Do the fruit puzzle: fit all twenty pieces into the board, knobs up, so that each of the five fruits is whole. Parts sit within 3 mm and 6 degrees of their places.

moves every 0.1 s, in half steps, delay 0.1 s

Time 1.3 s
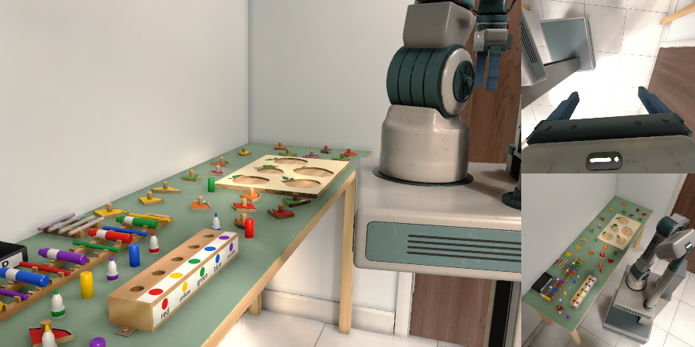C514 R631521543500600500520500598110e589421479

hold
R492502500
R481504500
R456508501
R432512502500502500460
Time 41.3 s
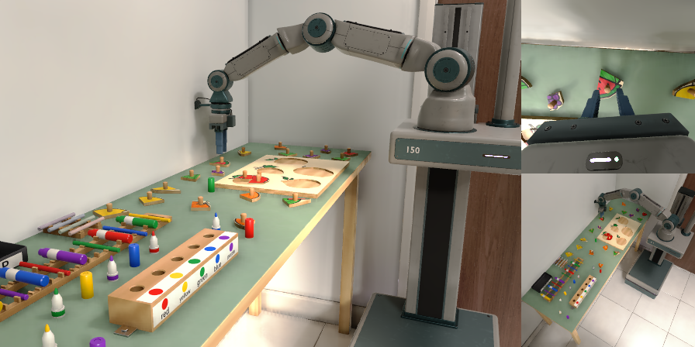C514 R468583655500600500523500597030e545487633

hold
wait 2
R499508498
R501516498
R501524498
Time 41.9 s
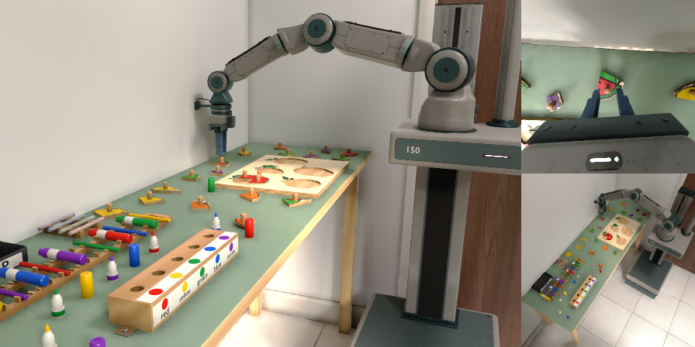C514 R468584655500600500522500597030e544488633

R502526499
R500524500
R500518500
R500508500
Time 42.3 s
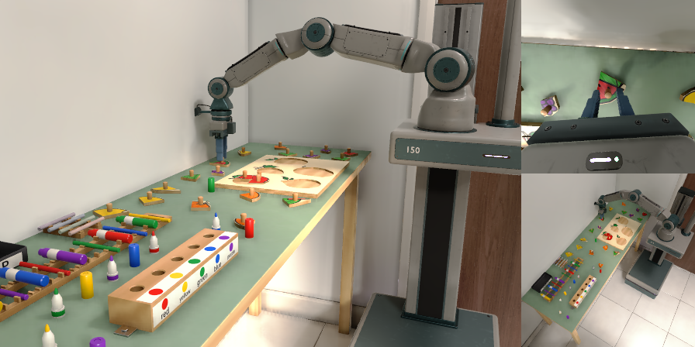C514 R468589655500600500522500597030e544491633

hold
R500500500
R500500500500500500470
hold
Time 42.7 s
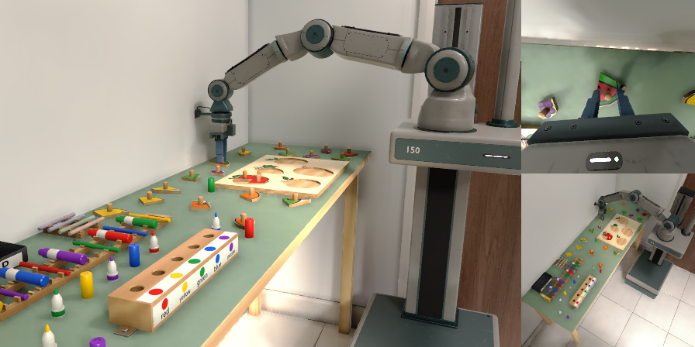C514 R468590655500600500522500597030e544492633

hold
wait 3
R502486499
R503472497
R520448490500504500500
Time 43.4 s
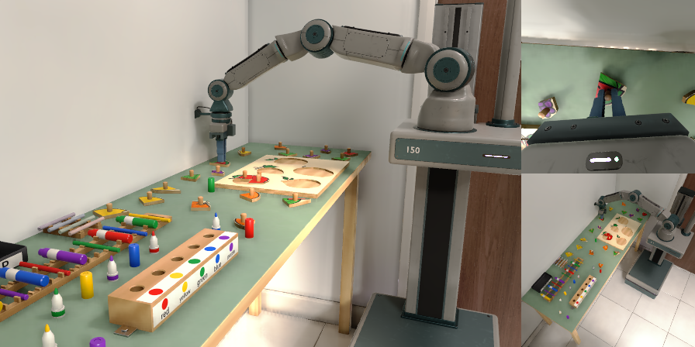C514 R468589655500600500522500597011e544491633

R541434477500510500500
R572434461500518500500e549380495
R601450448500524500500
R617472439498526499500
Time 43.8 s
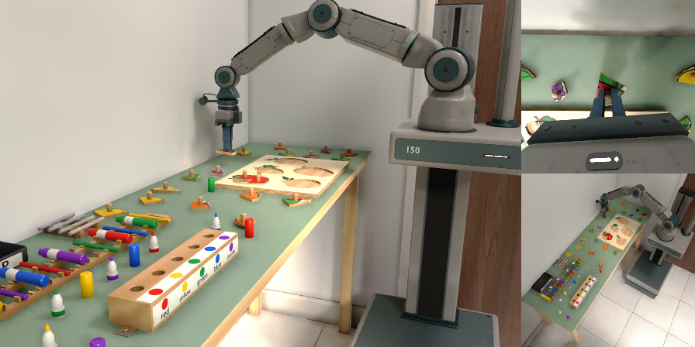C514 R476578651500600501529499596011e549474632

R622486435498528499500
R624498435499530498500
R624500433499530498500
R626500432499528498500
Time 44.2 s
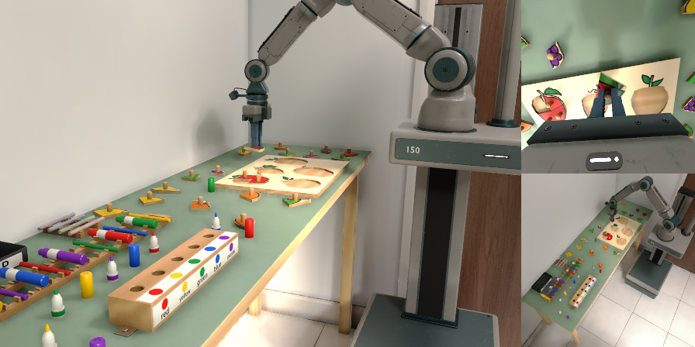C514 R504574637500600500549500587011e563449623

R624502435499528498500e545442461
R624502435499530498500
R622502435499530498500
R613508440500526500500
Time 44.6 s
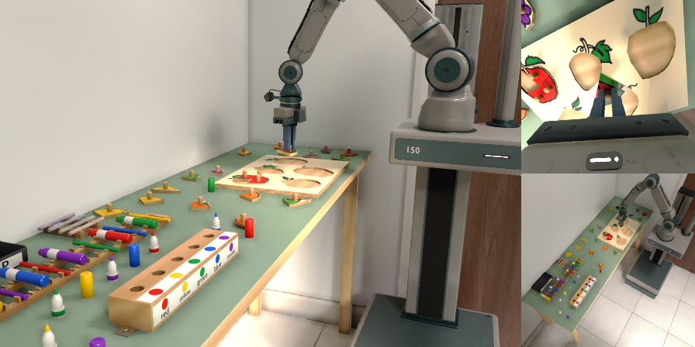C514 R529574624500600500566500575011e572437614

R599520449500522500500
R570536464499516498500
R543546476499510498500
R522542489
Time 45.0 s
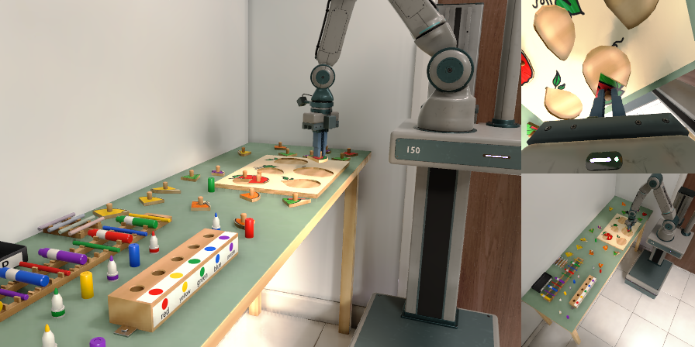C514 R547579614500600501576500565011e570437609

R508530498
R502514499
hold
hold
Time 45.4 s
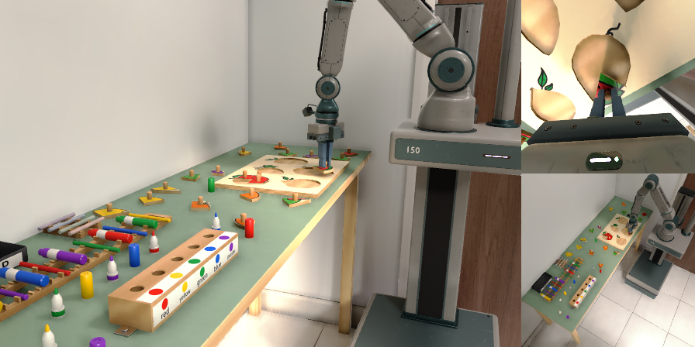C514 R549584614500600500577500564011e567440609

hold
hold
R498504501
R498506501
R498510501
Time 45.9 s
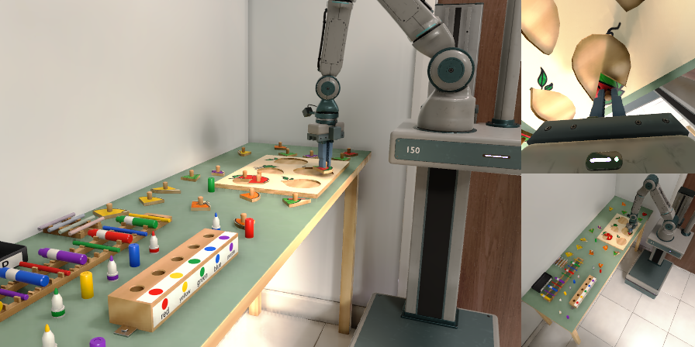C514 R549585614500600501577500564011e567440609

R500510500
R500512500
R500510500
R502508499
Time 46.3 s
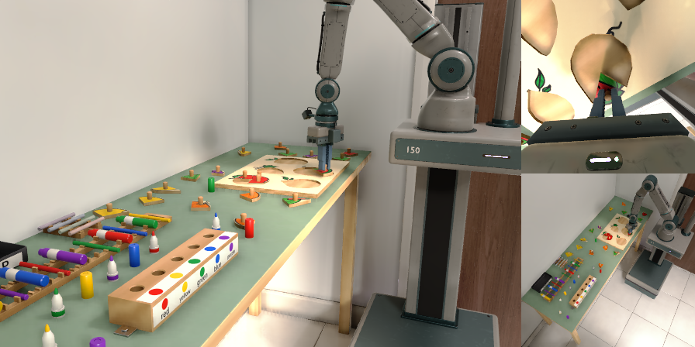C514 R548587614500600501577500564011e564442609

R504506499
R504504499
hold
hold
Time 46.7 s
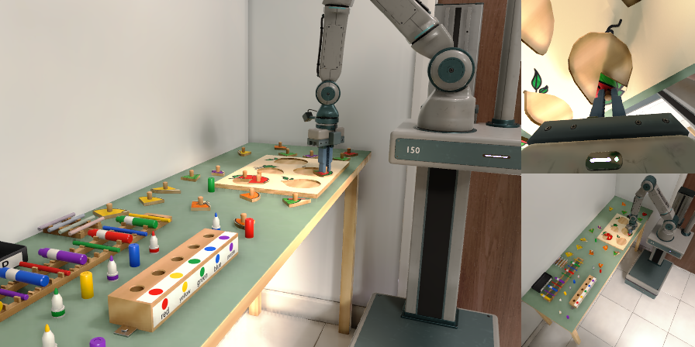C514 R549588614500600501577500564011e563443609

R502502499498500501519
hold
hold
hold
hold
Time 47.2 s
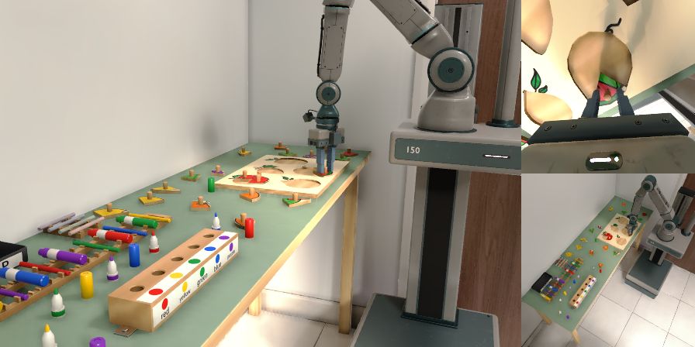C514 R549588614500600500577500564030e564443610

hold
R501488502
R502474506
R510456526502496499500
R520450550502492499500
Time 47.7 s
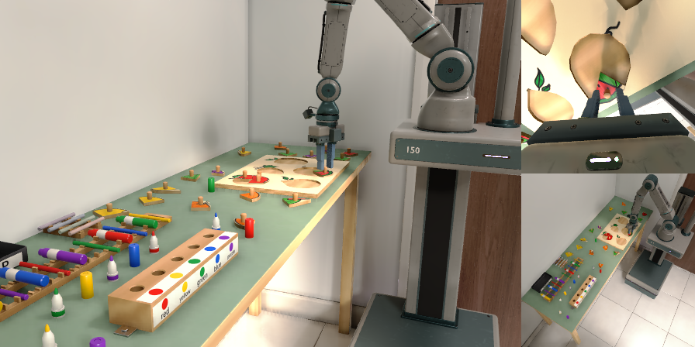C514 R550584615500600500576500565030e568439611

R530458585500486500500
R540476609500480500500
R546490624500476500500
R549496625500474500500
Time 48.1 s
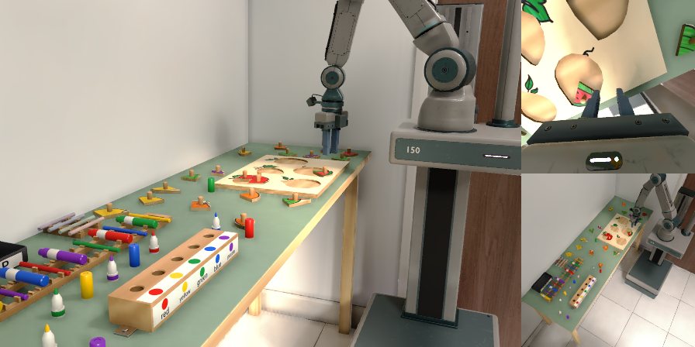C514 R557578636500600500567500574030e582435625

R548498628500476500500
R547500626500476500500e570516585
R544502616500478500500e567520576
R540506603502482499500e557522562
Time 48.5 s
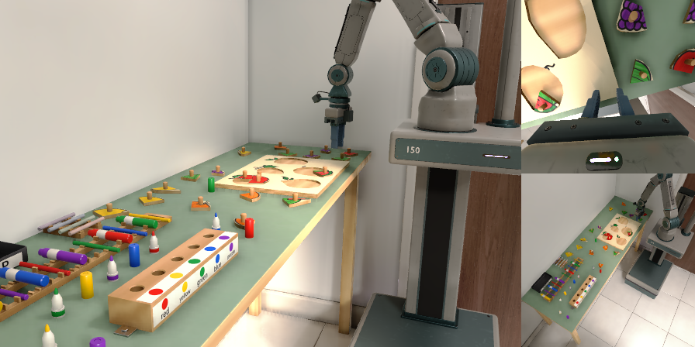C514 R566578661500600499554501584030e596438642

R531516580502486499500e536526550
R522524558502490499500
R512526532
R504522511500498500500
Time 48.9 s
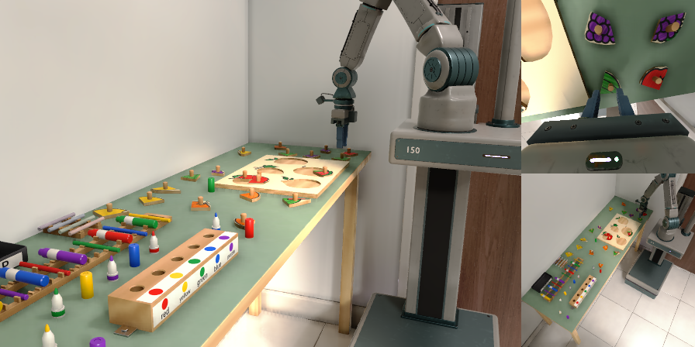C514 R571582673500600500547500588030e600443651

hold
R500504500
hold
hold
hold
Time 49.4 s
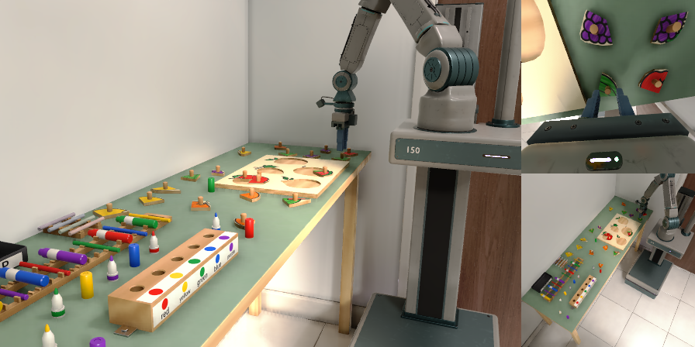C514 R571583674500600500547500588030e600444652

R501508498
R501516498
R501524498
R502526499
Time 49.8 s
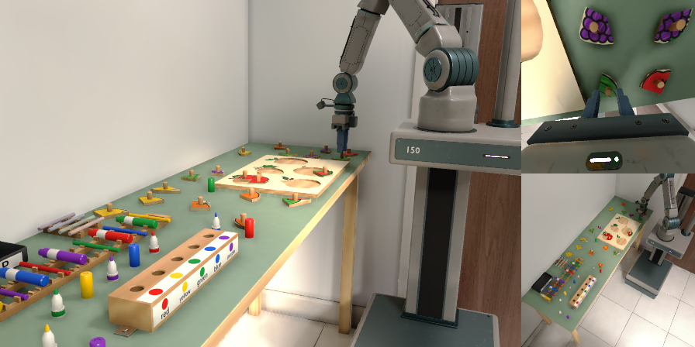C514 R571585673500600500547500588030e599445652

R502524499
R500518500
hold
hold
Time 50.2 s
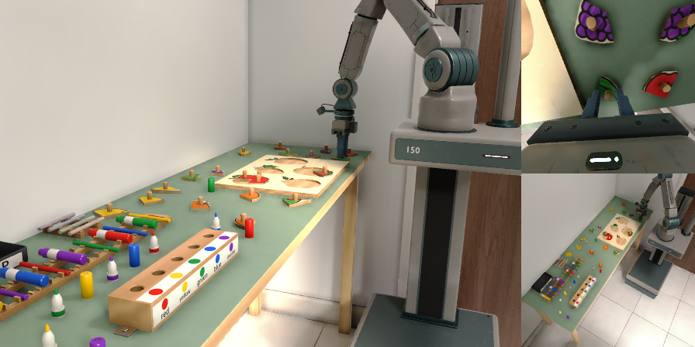C514 R571590673500600500547500588030e596449655

R500500500
R500500500500500500470
hold
hold
hold
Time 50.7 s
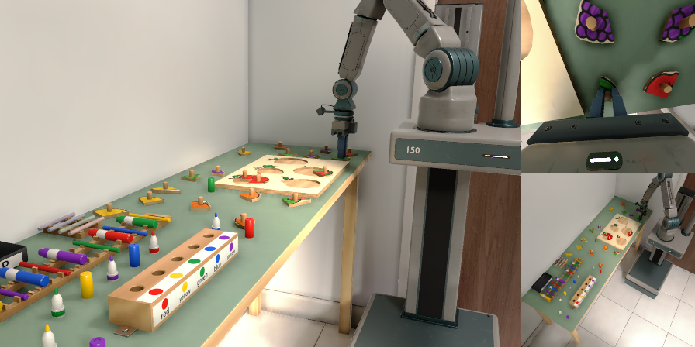C514 R571590673500600500547500588011e596449655

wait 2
R500488500
R499474496500502500500
R493452485500508500500
R484438467500516500500
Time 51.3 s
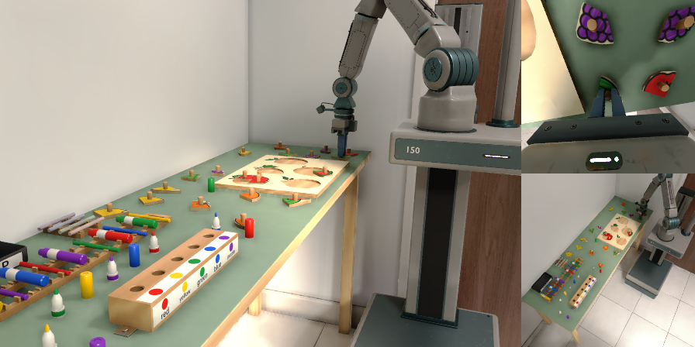C514 R571587673500600500548500588011e598445652

R465438440500534500500
R452450410500550500500
R442470392500562500500
R438486387498566501500
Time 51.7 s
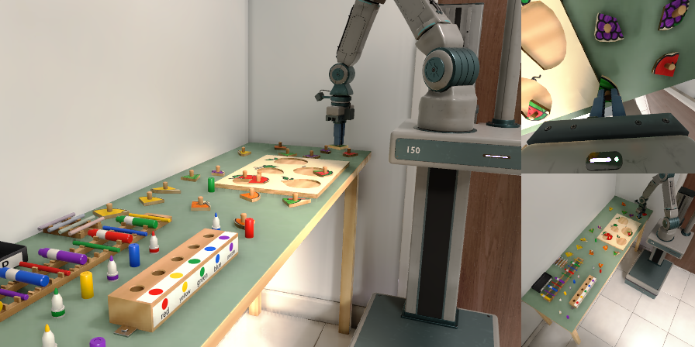C514 R564575659500600501569500572011e592435636

R438496387498568501500
R440502393498566501500e442496426
R449512403500558500500e443504436
R458522419500548500500
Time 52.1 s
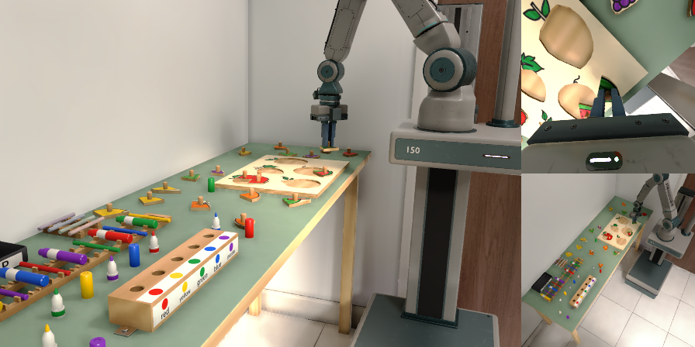C514 R553574639500600500593500538011e582434623

R468536443500532500500
R479544465498518501500
R491538484
R498526494
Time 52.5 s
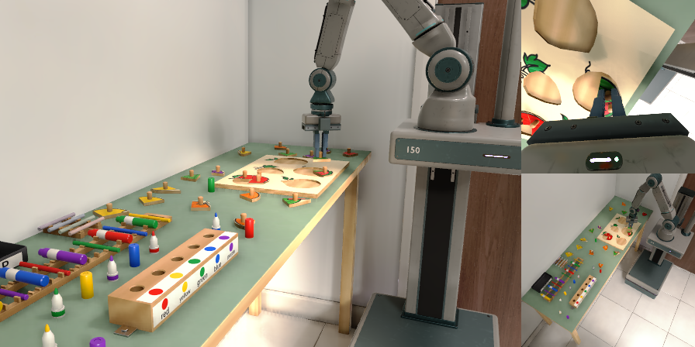C514 R546582626500600500599500513011e569440616

R499512498500500500500
R500504500
hold
hold
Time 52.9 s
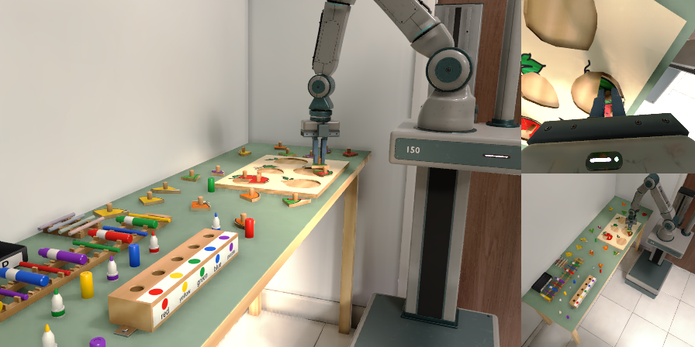C514 R546584626500600500599500513011e568441616

hold
R501504502
R502508501
R502512501
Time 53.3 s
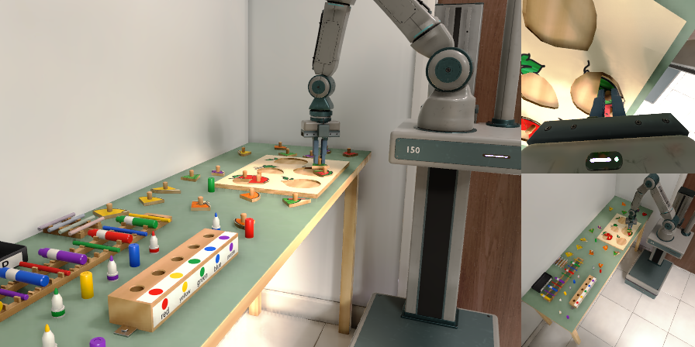C514 R546585626500600500599500513011e568442617

R502512499
R500510500
R500508500
R502508501
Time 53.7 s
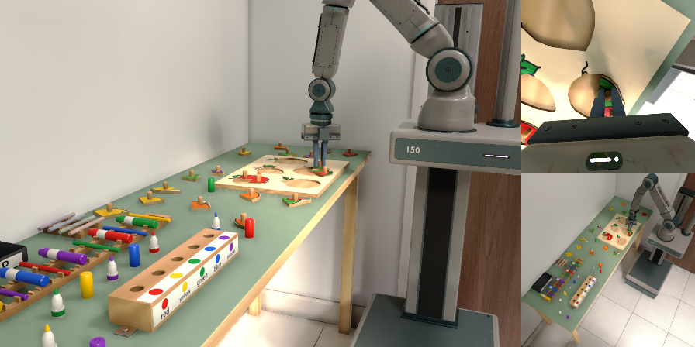C514 R546587626500600500599500513011e566443617

R506508500
hold
hold
hold
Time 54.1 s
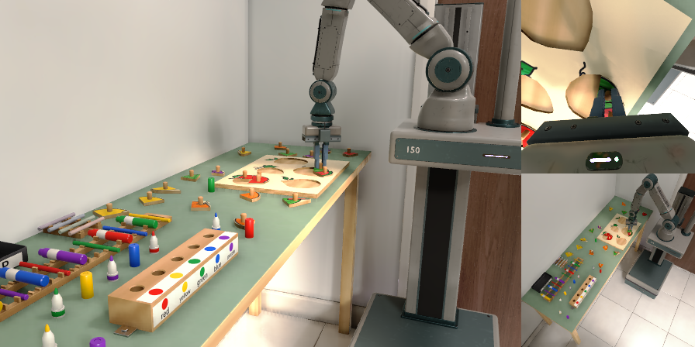C514 R547588626500600500599500513011e565444618

R500502500500500500519
hold
R500500500
hold
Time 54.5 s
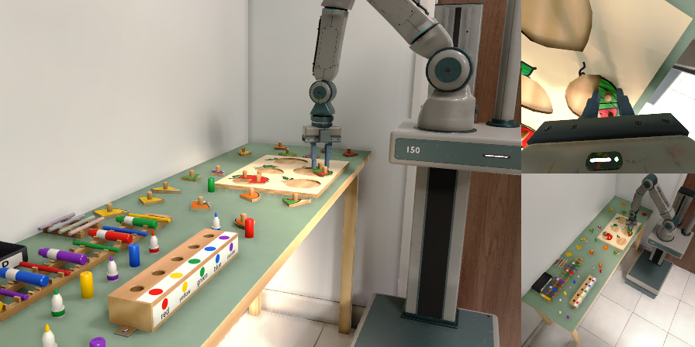C514 R547589626500600500599500513030e565444618

hold
hold
R500490500
R499476504
R494460521500496500500
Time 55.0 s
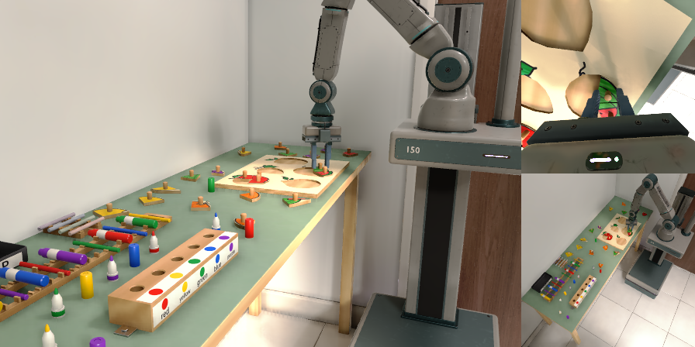C514 R547587626500600500599500513030e567442617

R486452542500490500500
R477458574500480500500
R468470602500474500500
R463486618500470500500
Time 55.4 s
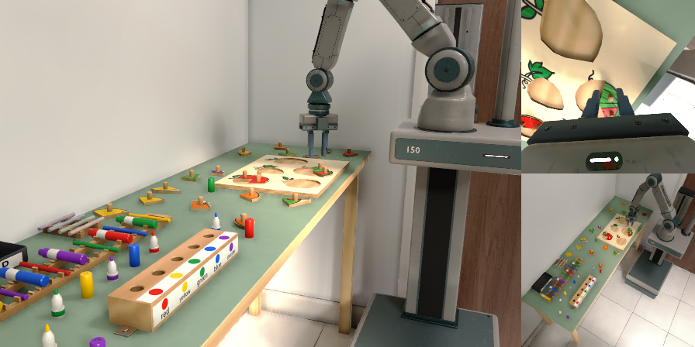C514 R543579637500600500597500522030e574439624

R462496621500468500500
R462500621500468500500
R462500622502468499500
R462500621502468501500e512546572
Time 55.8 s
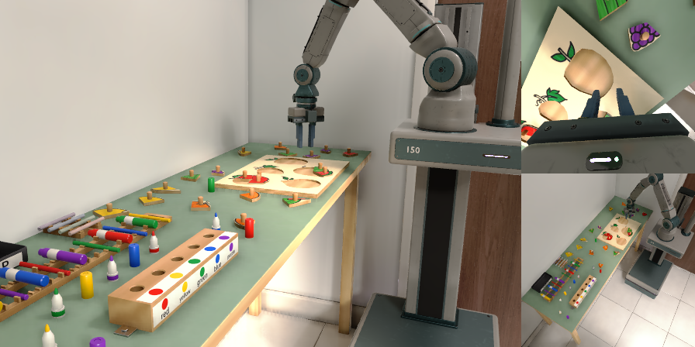C514 R536578658500600500591500541030e576444635

R462500616501470502500
R468502606500472500500
R472508592500476500500
R477516568501482502500
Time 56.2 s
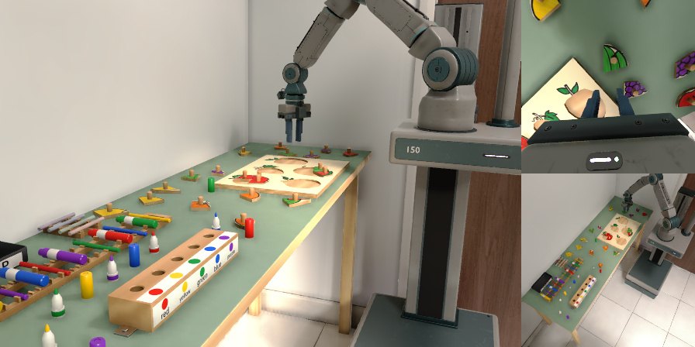C514 R529578682500600500580500560030e578454648

R484524551502490501500
R491524526502494499500
R494520508
R498512501
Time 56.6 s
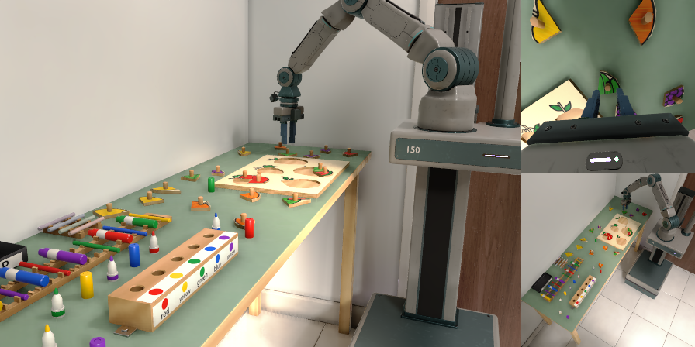C514 R525582693501600500574500567030e576463655

hold
hold
hold
R500508500
R501516502
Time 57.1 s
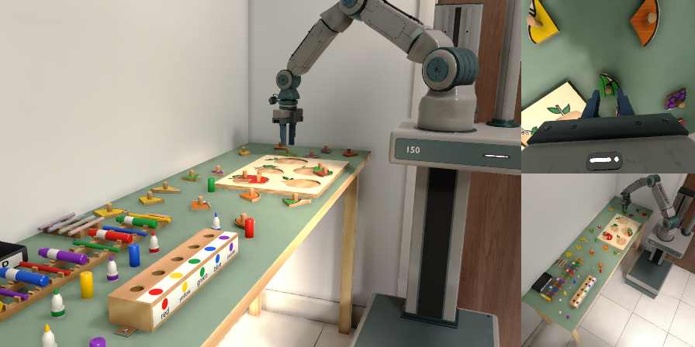C514 R525583693501600500574499567030e576464655

R501524502
R502526499
R502524499
R500518500
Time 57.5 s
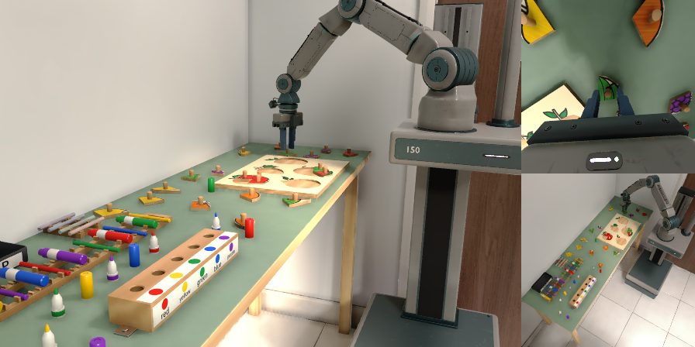C514 R525588693501600500574500567030e575466656

R500510500
hold
hold
R500498500501500502470
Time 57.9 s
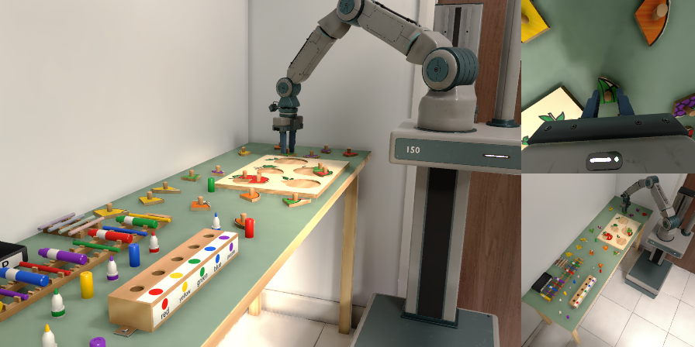C514 R525590693501600500574499567030e574468656

hold
hold
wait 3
R500490500
R501476496
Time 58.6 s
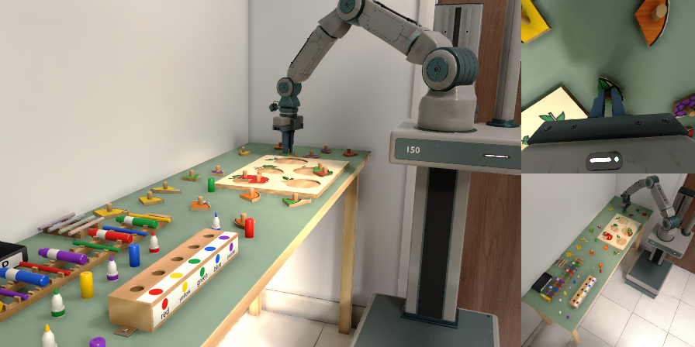C514 R525590693500600500574500567011e574468656

R504454484500498500500
R506440467500492500500
R509438434500484500500e522436464
R514448404499476498500
